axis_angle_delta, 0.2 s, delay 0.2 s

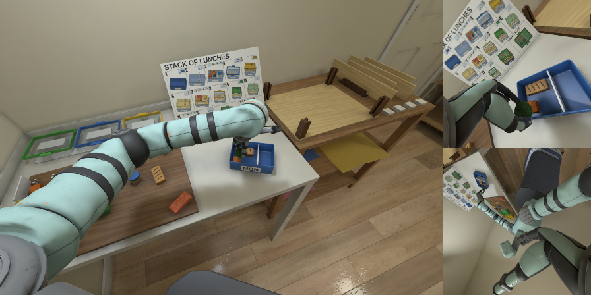R 139 -453 630, 38 83 41, -28 53 -80, 81, tips 13 -10 103, 18 89 104, 3 90 105. L 533 86 101, -15 -9 -98, -81 -56 18, 19, tips 13 -17 104, 13 -60 105, 5 -38 53. Base. Head 16 42. Camera 136 21 569, 63 21 -75, 28 -96 -4

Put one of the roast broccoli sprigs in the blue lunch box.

right position: 0.0 0.0 0.0; rotation: 0.77 0.55 0.33 0.1
left position: 2.4 -2.5 -0.7; rotation: -0.01 -0.01 1.00 12.7; gripper: 0.3; thumb: 0.1 -1.3 -0.3; index: 0.1 1.2 -0.3; middle: 0.0 0.0 0.0
base: 0.0 0.0 0.0
